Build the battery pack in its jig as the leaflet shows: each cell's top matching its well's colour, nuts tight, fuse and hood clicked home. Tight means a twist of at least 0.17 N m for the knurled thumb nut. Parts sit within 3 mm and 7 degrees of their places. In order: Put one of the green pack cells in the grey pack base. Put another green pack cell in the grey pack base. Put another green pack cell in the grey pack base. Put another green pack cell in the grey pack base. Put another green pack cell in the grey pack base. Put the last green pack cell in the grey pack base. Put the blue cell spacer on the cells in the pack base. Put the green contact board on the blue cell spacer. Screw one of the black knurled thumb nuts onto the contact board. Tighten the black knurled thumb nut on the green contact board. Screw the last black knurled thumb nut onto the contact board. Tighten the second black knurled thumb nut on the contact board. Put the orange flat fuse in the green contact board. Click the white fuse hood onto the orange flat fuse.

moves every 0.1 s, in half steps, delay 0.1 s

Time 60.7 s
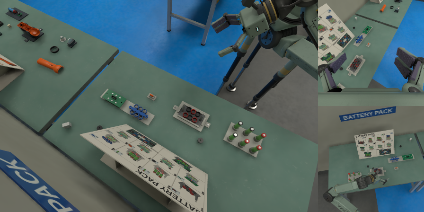C563 R544607367424565499503505600120e652620326

hold
B498498505
B492492517
B484483534
B476475549
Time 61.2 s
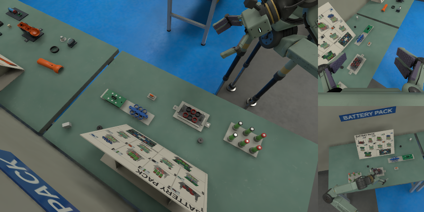C563 R547607366424565497500505600120e654620328

B471469561
B469466567
B469465569
B471468565
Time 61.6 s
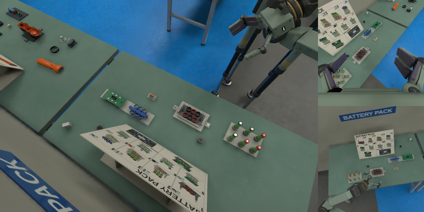C563 R564607362425565484483505598120e675620342

B475473555
B481480541
B488488525
hold
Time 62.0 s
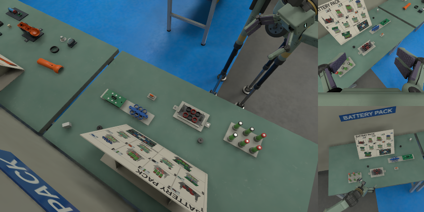C563 R578607362429565473469505595120e692620359

hold
hold
hold
hold
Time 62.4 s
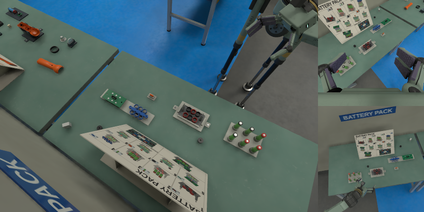C563 R579607361429565472468505595120e694620361

hold
hold
R501520481502486497460
R504542459503470495460
R506564441506456495460
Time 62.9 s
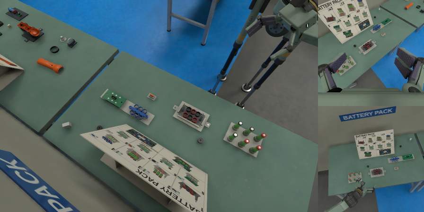C563 R579608360430565471465505594119e694619362

R510572432505448496460
R511576427502444497460
R511578425501442498460
R509578426500442500460
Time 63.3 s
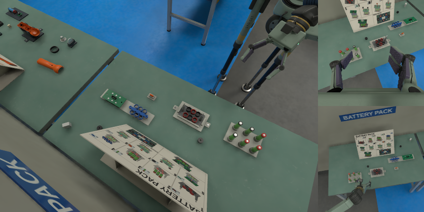C563 R581622347446569451435504576090e697614365

R509578426496442502460e466468489
R509578426492442504462
R509578426491442506500e443500463
R509576426490444508500e436524451
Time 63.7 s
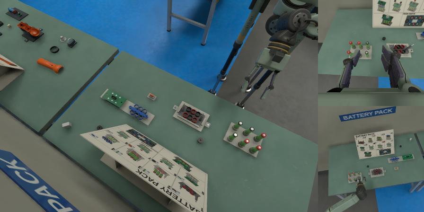C563 R583638332469567433411504545053e691608364

R508570435488450506500e435528453
R507556447488458506500e443516466
R504540462491470506500
R503522478495482504500
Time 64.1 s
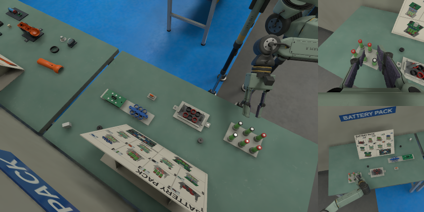C563 R585653318492561421401501510033e679612355

hold
hold
R499500502
hold
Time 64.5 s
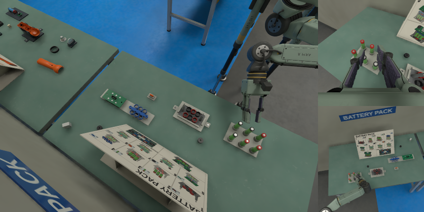C563 R585655315498559419400500502033e676613353

hold
hold
R498500499
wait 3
R485518507
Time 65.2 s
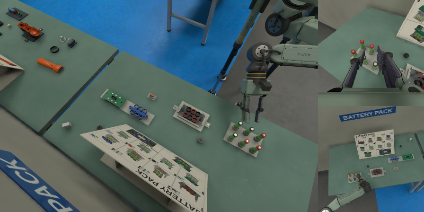C563 R585655315498559419400500503033e676613353

R474536513
R476546513
R490546508
R499546502
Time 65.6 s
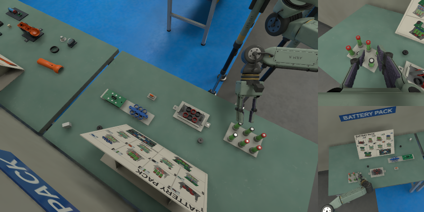C563 R581661317498559419400500503033e671615351

R500546500
R500546500
R500538500
R499524502
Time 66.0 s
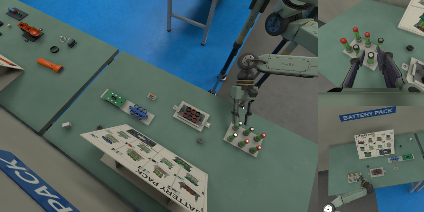C563 R581671317498559419400500502033e670620349

hold
hold
R500500500501500498467
hold
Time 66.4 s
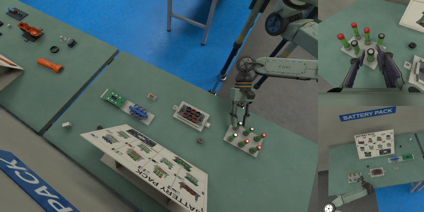C563 R581674318498559419400500503033e669621348

hold
hold
hold
hold
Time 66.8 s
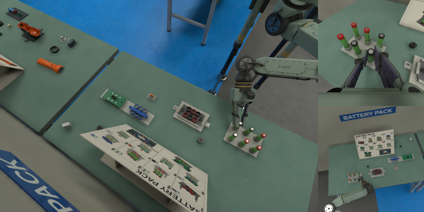C563 R581674318498559420400500503018e669621348

hold
hold
hold
hold
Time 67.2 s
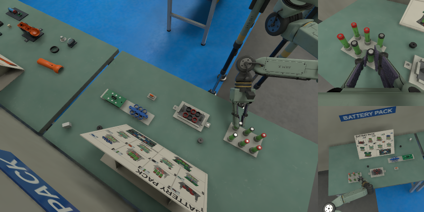C563 R581674318498559420400500503017e669621348

R500470500
R500440500
R492412502
R481406504498502499500
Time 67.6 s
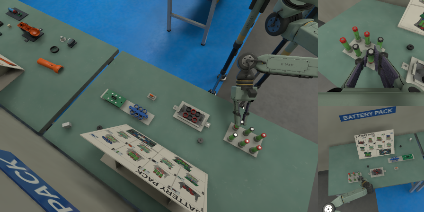C563 R581668318498560420400500503017e670618349

R449422511500512500500e473462503
R416444520502526501500e458474498
R395468525502534501500e450488492
R391484524500536500500
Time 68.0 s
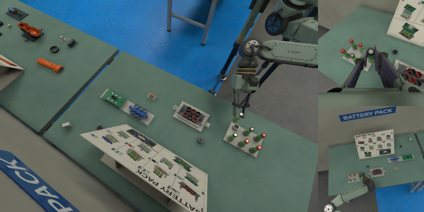C563 R571652320491560421401500511017e665611350

R391494524500536500500
R390496526500536500500
R391498527499534502500
R401498524498532503500
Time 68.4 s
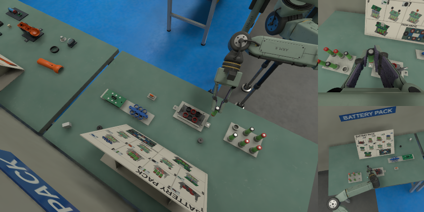C563 R548650325472561425406501535017e652611348

R421498519498526503500
R445498513499518502500
R471500507499510502500
hold
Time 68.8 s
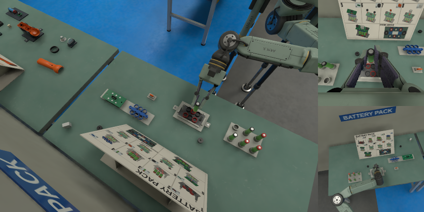C563 R532649329459560431414500551017e644613347

hold
hold
hold
R502524501
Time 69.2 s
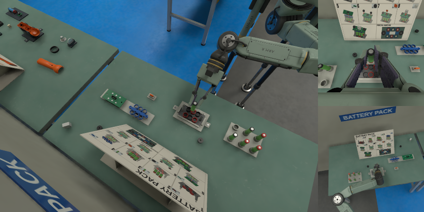C563 R530649329457559432415500553017e643614346

R502550501
R502572501498500499500
R499576502
R499566502e495526494
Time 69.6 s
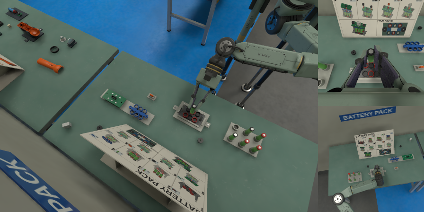C563 R530658329458559431415501553017e643618345

R500550500
R502532501
R502524501
R499518502
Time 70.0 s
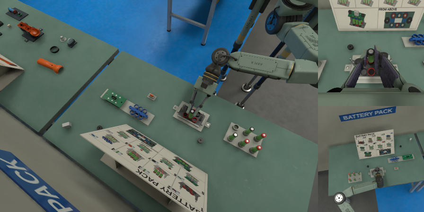C563 R530669329458559431415501553017e642623344

R500518500
hold
R500504500
hold
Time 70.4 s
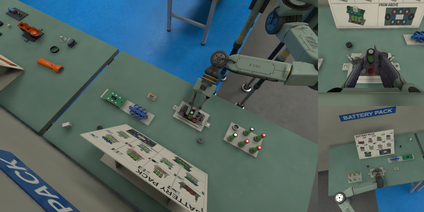C563 R530672329458559431415501553017e642625344

hold
R500502500500500500511
hold
hold
hold
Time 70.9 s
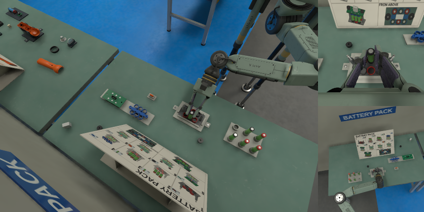C563 R530673330458559431415501553021e641625344

hold
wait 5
R500498500
hold
hold
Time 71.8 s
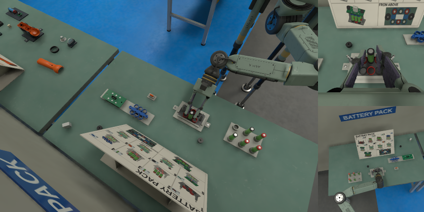C563 R530672329458559431415501553028e641625344

hold
R501470498
R504440498
R517414490
R531412480504498501505e544456511
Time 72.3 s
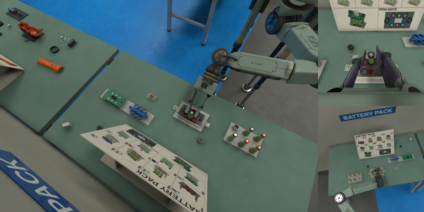C563 R531667329458559431415501553028e642622344

R546434469515490506500e555474509
R554464464526480511500e555498504
R553490466541470514500e539516500
R545500470550460515500
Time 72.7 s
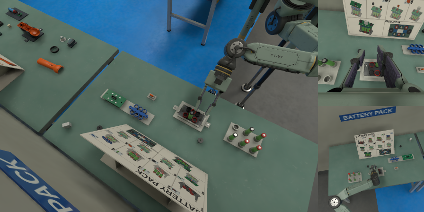C563 R539653324460564434412492547033e652617346

R544504472555454516500
R548510470551452514500
R561512462551448511500
R568516457549446507500
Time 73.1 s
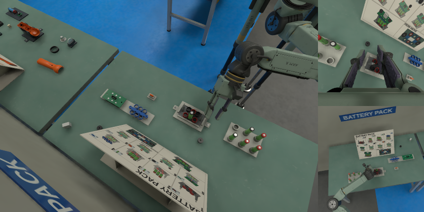C563 R549654318469581450405471511033e656622345

R572516455545444505500
R575516455545442502500
R575514455543440498500
R572516455541440494500
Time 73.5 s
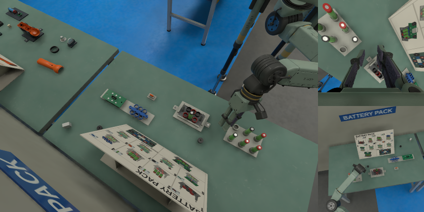C563 R564657309481594471411471464033e660625345

R569516456537440489500e487484501
R567514459533442487500e489472505
R555510465525452488500e487462505
R539506476518466491500e488464506
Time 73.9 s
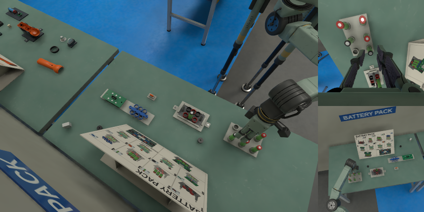C563 R578660300495600493435491425033e658622346

R522504486509482494500
hold
hold
hold
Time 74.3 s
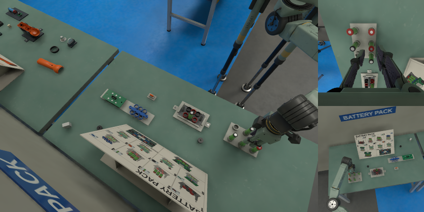C563 R584661297500600501447501415033e657618346

R498522499
R497546501
R498554499
R500546500
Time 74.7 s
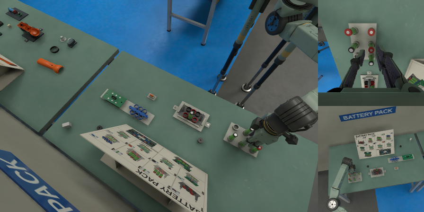C563 R583665297500600500447500415033e657620346

R500526500
hold
hold
R500500500500500500467
